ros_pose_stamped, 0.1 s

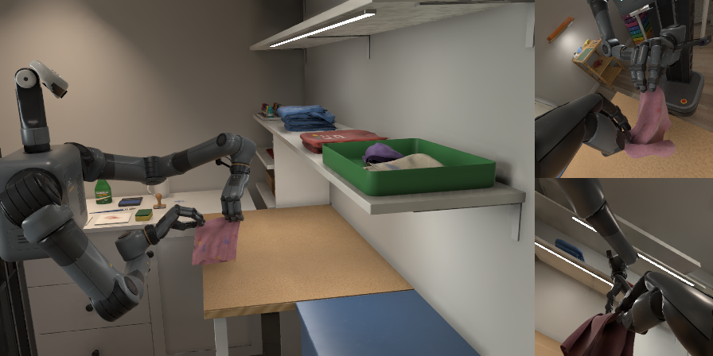R 448 167 1002, 95 13 -29, 30 -6 95, 0, tips 14 39 123, 24 50 125, 6 52 127, -13 48 121. L 558 167 1005, 9 14 -99, 47 87 17, 0, tips 19 -44 121, 25 -58 123, 6 -52 125, -13 -50 121. Base. Camera 399 -1322 1463, 18 96 -22, 98 -19 -4
right_pose: {position: {x: 0.4485, y: 0.1673, z: 1.0024}, orientation: {x: 0.558, y: 0.576, z: 0.468, w: 0.371}}
right_gripper: {position: 0.0000}
right_thumb: {thumb_x: 0.0142, thumb_y: 0.0394, thumb_z: 0.1233}
right_index: {index_x: 0.0237, index_y: 0.0498, index_z: 0.1247}
right_middle: {middle_x: 0.0056, middle_y: 0.0518, middle_z: 0.1265}
right_ring: {ring_x: -0.0126, ring_y: 0.0479, ring_z: 0.1208}
left_pose: {position: {x: 0.5583, y: 0.1671, z: 1.0051}, orientation: {x: 0.246, y: 0.966, z: 0.080, w: 0.024}}
left_gripper: {position: 0.0000}
left_thumb: {thumb_x: 0.0191, thumb_y: -0.0438, thumb_z: 0.1214}
left_index: {index_x: 0.0246, index_y: -0.0584, index_z: 0.1234}
left_middle: {middle_x: 0.0056, middle_y: -0.0517, middle_z: 0.1250}
left_ring: {ring_x: -0.0129, ring_y: -0.0505, ring_z: 0.1214}
base: {forward: 0.0000, left: 0.0000, turn_left: 0.000}

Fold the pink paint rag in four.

right_pose: {position: {x: 0.4506, y: 0.1866, z: 1.0041}, orientation: {x: 0.543, y: 0.595, z: 0.459, w: 0.375}}
right_thumb: {thumb_x: 0.0216, thumb_y: 0.0701, thumb_z: 0.1085}
right_index: {index_x: 0.0218, index_y: 0.0300, index_z: 0.1150}
right_middle: {middle_x: 0.0056, middle_y: 0.0390, middle_z: 0.1198}
right_ring: {ring_x: -0.0126, ring_y: 0.0480, ring_z: 0.1213}
left_pose: {position: {x: 0.5606, y: 0.1879, z: 1.0069}, orientation: {x: 0.255, y: 0.964, z: 0.070, w: 0.022}}
left_thumb: {thumb_x: 0.0209, thumb_y: -0.0669, thumb_z: 0.1096}
left_index: {index_x: 0.0235, index_y: -0.0450, index_z: 0.1182}
left_middle: {middle_x: 0.0056, middle_y: -0.0407, middle_z: 0.1191}
left_ring: {ring_x: -0.0130, ring_y: -0.0509, ring_z: 0.1214}
